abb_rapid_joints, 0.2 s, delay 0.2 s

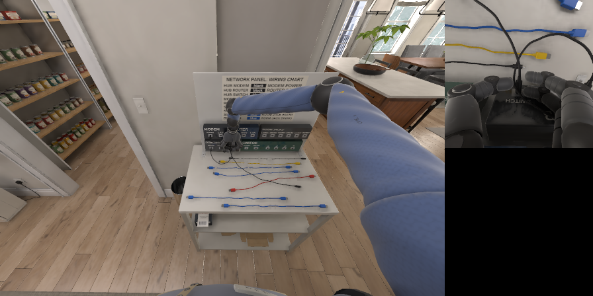R joints 93 17 -116 76 -63 5 61, 912 -62 87, 9 2 -100, 0 100 2, 18, tips 0 -21 159, 15 20 160, -15 19 160. Torso joints 851. Base. Head 0 42. Camera 143 -5 813, 74 0 -67, 0 -100 0
MoveAbsJ [93.2,17.1,-115.9,75.7,-62.7,4.9,60.5], vmax, fine, tool0;
g_MoveTo 18.4;
Set_thumb [0.0,-21.4,158.8];
Set_index [15.2,19.5,160.0];
Set_middle [-15.2,19.4,159.8];
Set_torso [851.1];
Set_base [0.0,0.0,0.0];
Set_head [0.0,42.1];

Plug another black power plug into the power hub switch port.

MoveAbsJ [93.8,17.7,-115.5,77.1,-63.4,4.9,61.2], vmax, fine, tool0;
g_MoveTo 20.3;
Set_thumb [0.0,-22.1,158.9];
Set_index [15.2,20.9,160.0];
Set_middle [-15.2,22.1,160.2];
Set_base [-0.1,0.0,0.0];
Set_head [0.1,42.0];
